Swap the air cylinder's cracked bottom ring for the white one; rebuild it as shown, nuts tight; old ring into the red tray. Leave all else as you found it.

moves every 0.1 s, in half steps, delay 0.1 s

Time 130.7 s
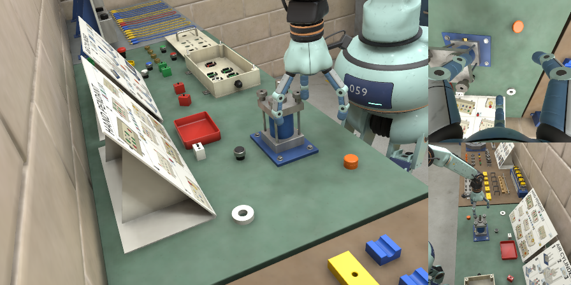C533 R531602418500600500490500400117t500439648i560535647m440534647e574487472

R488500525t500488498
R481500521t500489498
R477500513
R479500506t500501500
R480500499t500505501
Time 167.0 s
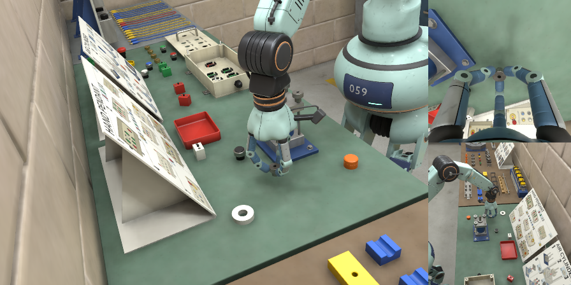C533 R511630405501600500439500421019t500483647i514509646m484509647e555511455

R500514500t500509496i491494495m511492494
Rt500503499i497498499m504497499
Rt500499500i501501500m499500500
Rt500497500i502502500m497502500
Rt500495500i504502500m496502500
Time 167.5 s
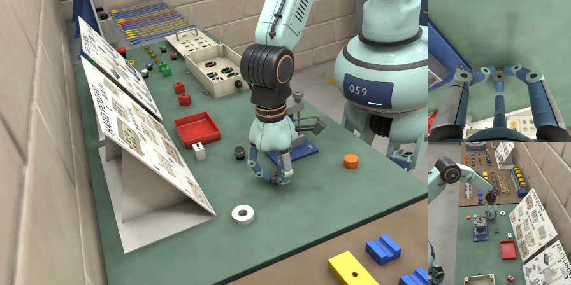C533 R511634405500600500439500421020t500482647i515509646m483510647e554514454

Rt500492500i507504500m494503500
Rt500495499i505503500m496502499
hold
hold
Ri501500500m500500501
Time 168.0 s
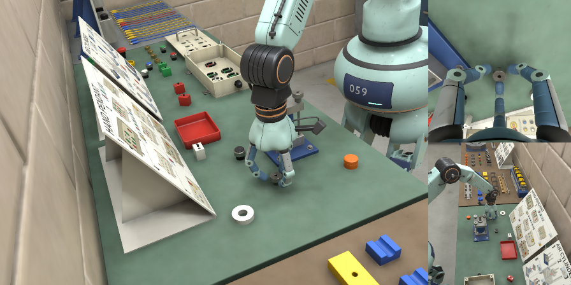C533 R511634405500600500439500421035t500475646i521513646m478513646e554514454

hold
Rm501500500
Rt500500501
R500496500
R499476501
R500452503
R503428506
R503412509
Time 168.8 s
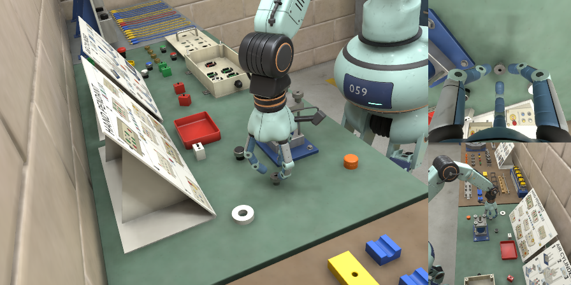C533 R511627406500600500439500421035t500475647i522513646m478513646e555510456

R504408519
R508410529
R513418540
R514422550
R517430561
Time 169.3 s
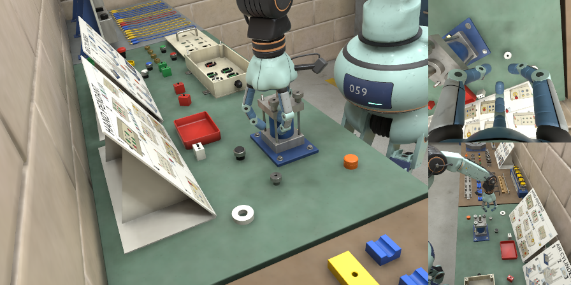C533 R513603413500600499439499421035t500475647i522513646m478513646e563496466

R521438571
R524448584
R527460593
R528476597
R527490598
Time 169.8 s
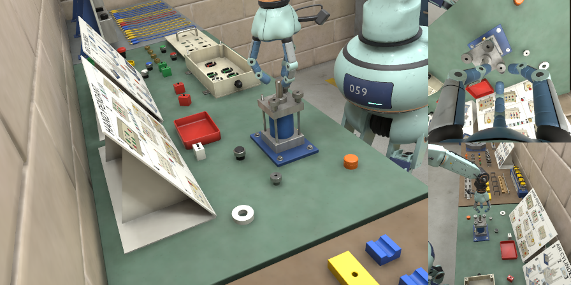C533 R519589435500600499439499421035t500475647i522513646m478513646e574482483

R522506581
R515522557
R509544530
R504560510
R500558500
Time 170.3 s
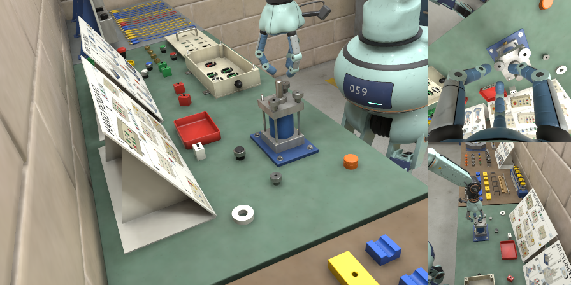C533 R524595451500600499439500421035t500475647i522513646m478513646e580477491

R500544500
R500522500
hold
hold
Rt500506499i496498500m503498500
hold
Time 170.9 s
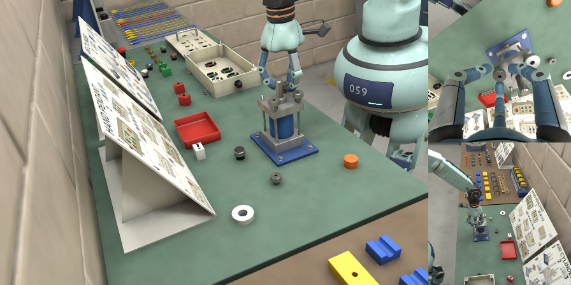C533 R524602451500600500439500421035t500475647i522513646m478513646e575480488

Rt500505500i496498500m503498500
Rt500504500i496498500m503498500
Rt500504500i496498500m503498500
Rt500502500i496498500m504498500
Rt500499500i496497500m499500500
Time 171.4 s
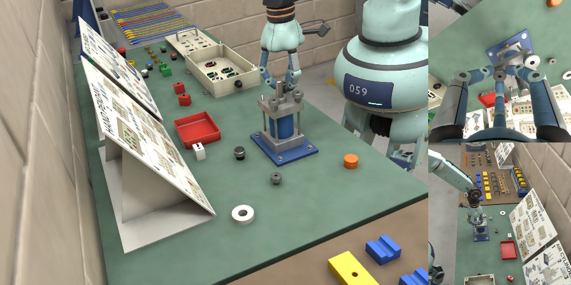C533 R524602451500600500439500421023t500481647i517510647m482511646e575480488

Rt500505498i495497497m505497497
Rt500510495i489494494m511493494
Rm512493494
hold
Ri491494495
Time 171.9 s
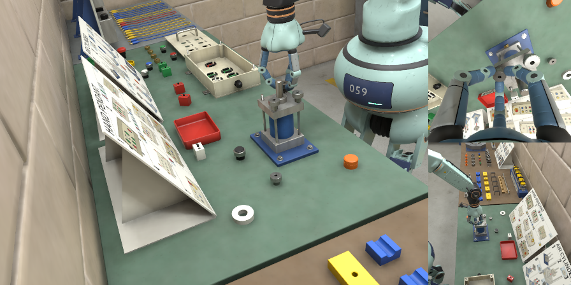C533 R524602451500600500439500421020t500483646i515509646m483510646e575480488

hold
R500500500500498500500
hold
hold
hold
R500496500
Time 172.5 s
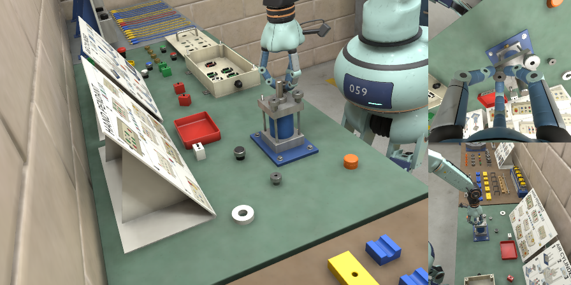C533 R524603451500600500440500420020t500483646i515508646m483510646e575480488

R500492500
hold
hold
hold
R500474500
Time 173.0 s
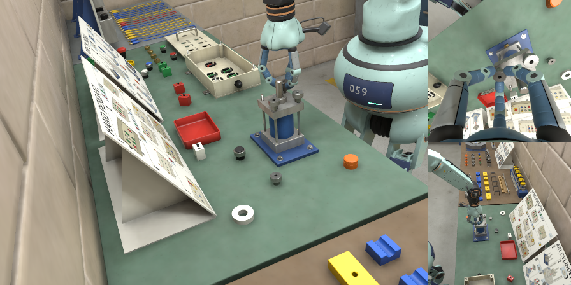C533 R524601451500600500440500420020t500483646i515508646m483510646e576480488

R500448500
R500438500
R500444503t500509496i489495494m511492494
R505472511t500510495i488494493m513491493
R511502520t500512495i487493493m515490492
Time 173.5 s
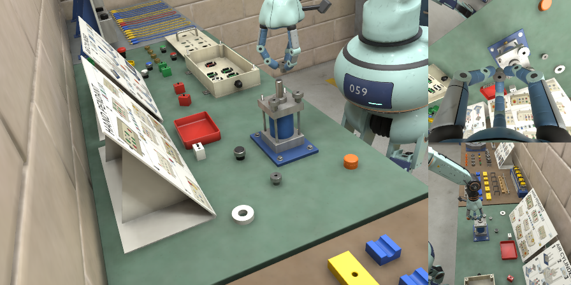C533 R524589451500600500440500420020t500483646i514509646m483510646e582477493

R520538533i487492493
R526566542m516491492
R528582548
R527588546
R526590542
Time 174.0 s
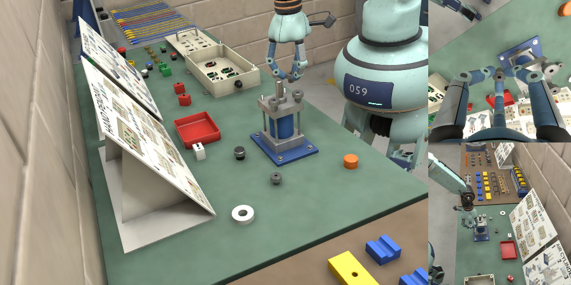C533 R530604462500600500440500420019t500483646i514509645m483509646e581477493

R523590539
R520590533
R518588527
R511574517i488491493
R503552506
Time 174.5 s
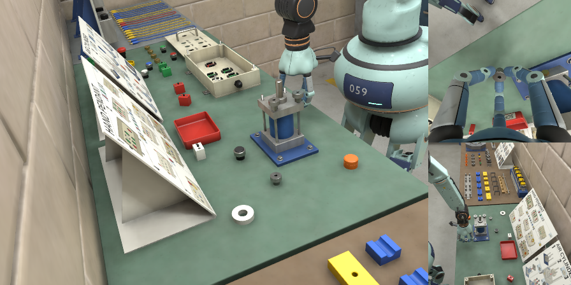C533 R535627470500600500440500420019t500483646i514509645m483509646e566484487

R501532501
R500514500t500510496i491493495m512493494
Rt500503499i497498499m504497499
Rt500499500i501501500m499500500
Rt500497500i502502500m497501500
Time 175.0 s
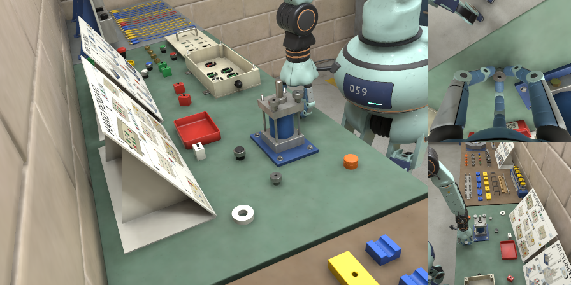C533 R536634471500600500440500420021t500482647i515509646m482510646e560489483

Rt500495500i504503500m496502500
Rt500493500i506503500m495503500
Rt500495500m497503500
Rm499501500
hold
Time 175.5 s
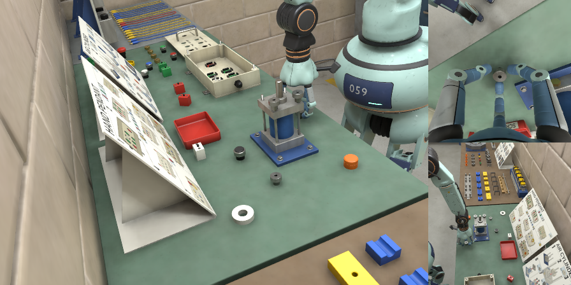C533 R536634471500600500440500420034t500475647i521512646m478513646e560489483

Ri501500501
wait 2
R500478500
R499452499
R500428494500494500500
R498416486500490500500
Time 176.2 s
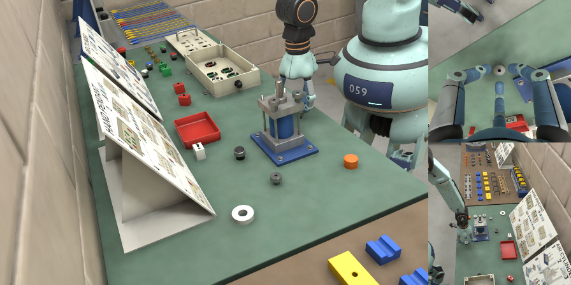C533 R536628471500600500440500420035t500475647i522513647m478513646e564486485

R495408472500484500500
R491408459500482500500
R489412447500480500500
R488418440500478500500
R486424430500476500500
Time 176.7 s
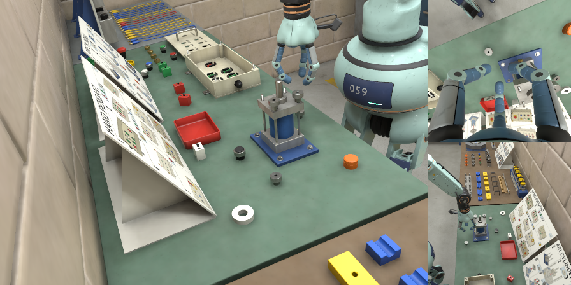C533 R534603461499600500454499411035t500475647i522513647m478512646e582476494

R485432423499474499500
R483446420499474499500
R484462422500476500500
R489490442500482500500
R493516460500488500500
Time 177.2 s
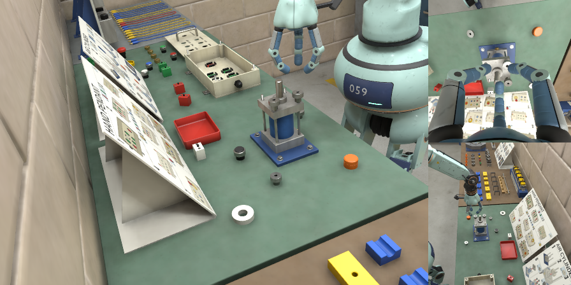C533 R530588440500600500475500403035t500475647i522513647m478512646e583477491

R496544481499492499500
R499562493
R500556500
R500542500
R500522500
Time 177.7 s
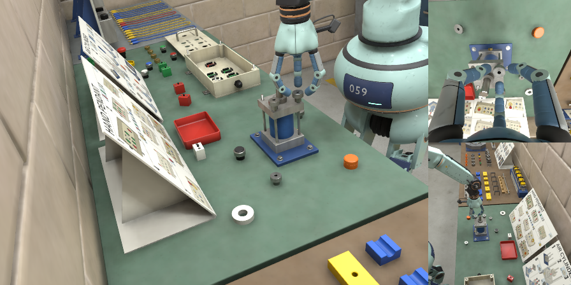C533 R529601437500600500480500402035t500475647i522513647m478512646e577481483

hold
hold
Rt500505500i495497500m504498500
hold
Rt500505500i495497500m504498500
Rt500505500i495497500m504498500
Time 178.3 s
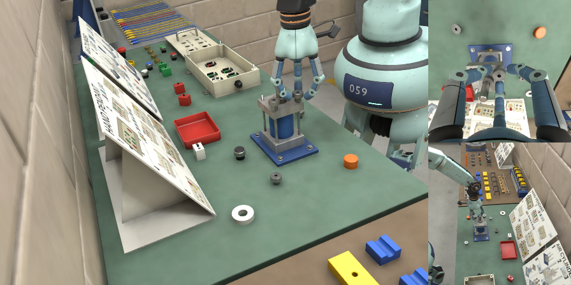C533 R529602437500600499480499402029t500478647i519511647m480511646e576482482

Rt500505500i495497500m504498500
Rt500505500i495497500m504498500
Rt500503499i496498498m502499499
Rt500507496i490494494m508495495
R500502500t500512493i484491490m514492491
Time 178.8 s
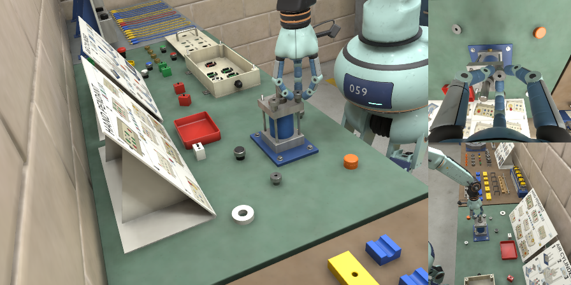C533 R529602437500600499480499402021t500482647i515509648m483510647e576482482

Rt500514493i483490490m516491491
Rt500513494
hold
Rt500509496i489493494m510494495
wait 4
R500496500
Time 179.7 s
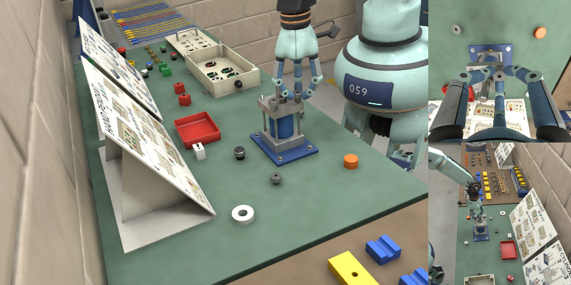C533 R529602437500600499480499402019t500483646i515508647m484509646e576482482

R500492500
hold
hold
hold
R500474500
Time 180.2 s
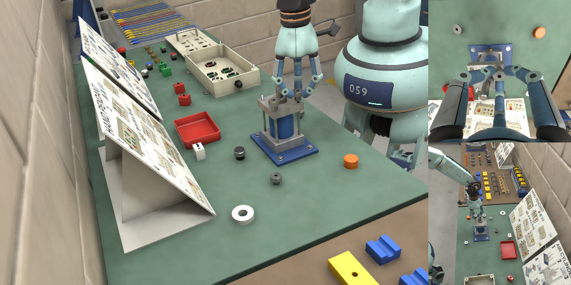C533 R529601437500600499480499402019t500483646i515508647m484509646e576481483

R500448500
R500438500
R503442500i487492493m511494495
R513470499t500511495i486491492m513493494
R524502496t500512495i484490491m514492493
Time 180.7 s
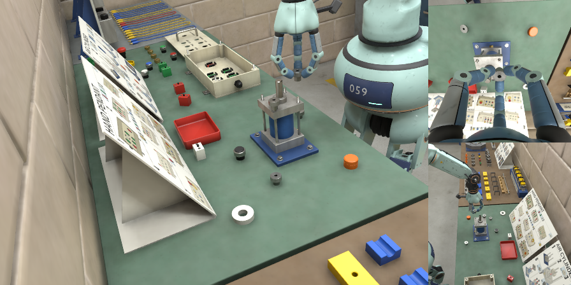C533 R530588437500600499480499402019t500483646i515508647m484509646e581478488

R541536494t500513494i484490490m515491492
R551562493
R555580492
R553586492500500500500
R548592493
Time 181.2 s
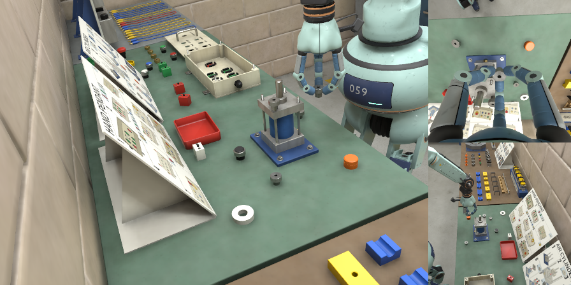C533 R542603435500600500480500402019t500483646i514508646m484509646e582479484

R543594496
R535598497
R524594496
R513574499
R506554500
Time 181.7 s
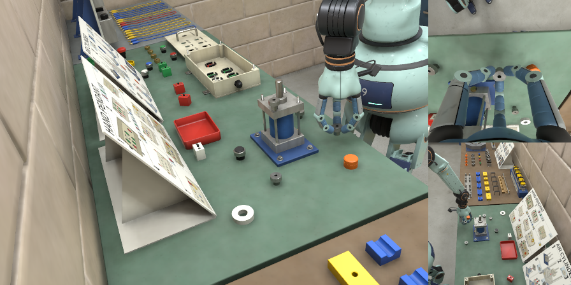C533 R551628434500600500480500402019t500483646i514508646m484509646e575488469

R503530500
R500514500t500510495i488493493m511493494
Rt500503498i496497498m504498498
Rt500499500i501500500m499501500
Rt500497500i503501500m497502500
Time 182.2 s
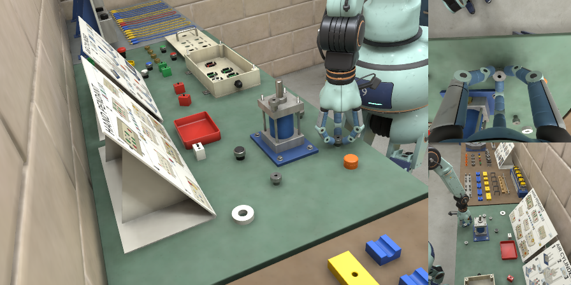C533 R551634434500600500480500402019t500482646i515509646m484509646e571493464

Rt500495500i504502500m496502500
Rt500493500i507504500m494504500
Rt500495500i505503500m497502500
Rm498501501
hold
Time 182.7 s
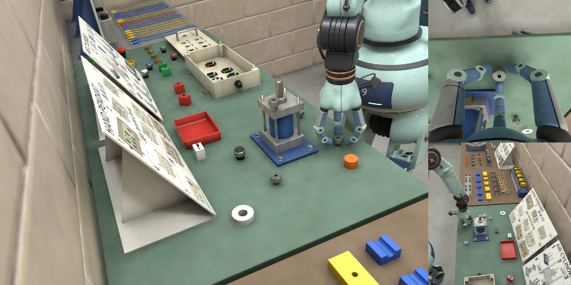C533 R551634434500600500480500402035t500475646i522512647m478513646e571492464

hold
R500476500
R497448500500498500500
R489426500500492500500
R477414499500486500500
R462410497500480500500
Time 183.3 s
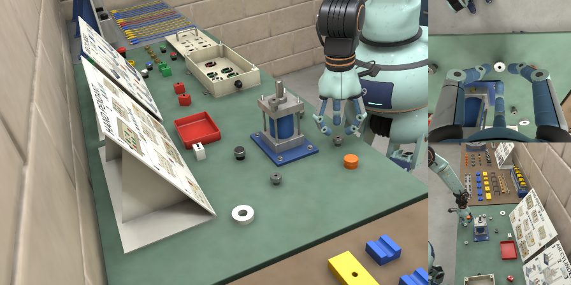C533 R550624433500600499482499402035t500474646i522512647m478513647e575487471

R449406496500476500500
R442412497503476500500
R435416495503474500500
R427420495500472500500
R424428495500472500500
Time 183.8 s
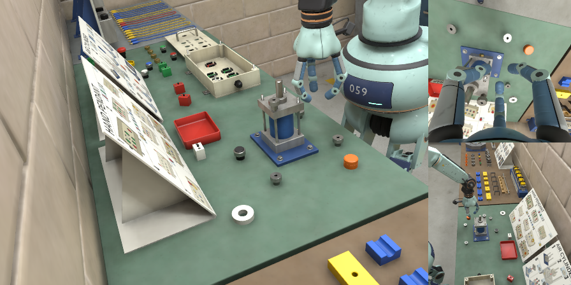C533 R537600433500600500504500400035t500474646i522512647m478513647e580480483

R424444495500474500500
R427462495500474500500
R444492496501480501500
R462520497501486501500
R482550498
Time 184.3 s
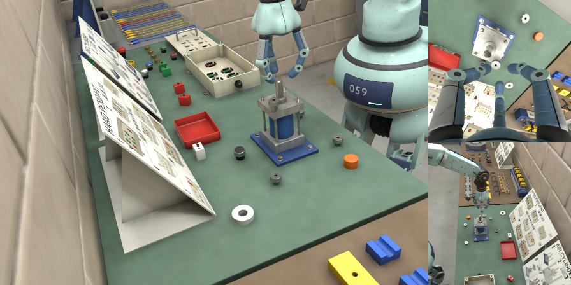C533 R518587432500600500528500404035t500474646i522512647m478513647e574482483

R494568500499496501500
R500564500
R500546500
R500524500
hold
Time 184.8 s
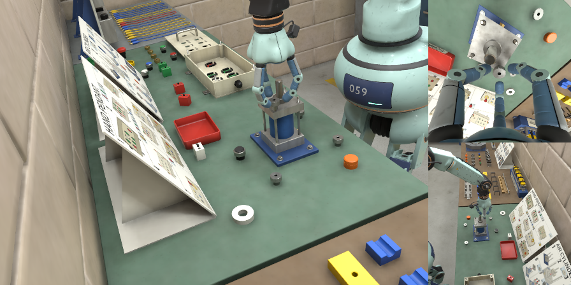C533 R515601432500600499532499405035t500474646i522512647m478513647e568487478

hold
Rt500504500i496498500m505497500
hold
Rt500504500i495498500m505497500
Rt500504500i495498500m505497500
Rt500504500i496498500m505497500
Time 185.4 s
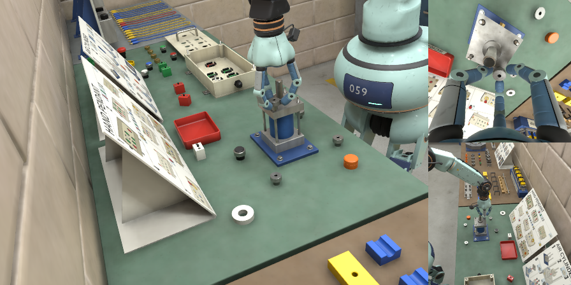C533 R515602432500600499532499405027t500478646i519511647m482510647e568487477

Rt500504500i496497500m505497499
Rt500502499i496498498m505497497
Rt500507497i490494495m511494494
Rt500512494i484491490m516491490
Rt500513494i484490491m517491491
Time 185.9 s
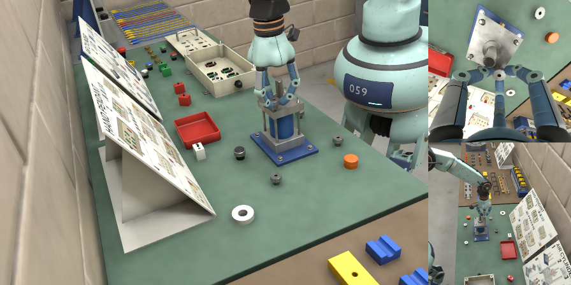C533 R515602432500600499532499405020t500481647i516509647m485509647e568487478

Rm516491491
hold
hold
Rm515490491
hold
hold
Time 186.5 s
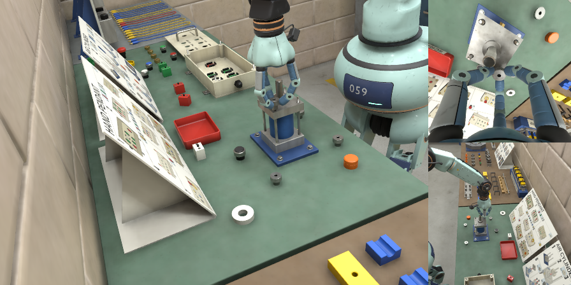C533 R515602431500600499532499405019t500481646i515509646m486508646e568487477

hold
R500496500
R500494500
R500494500
hold
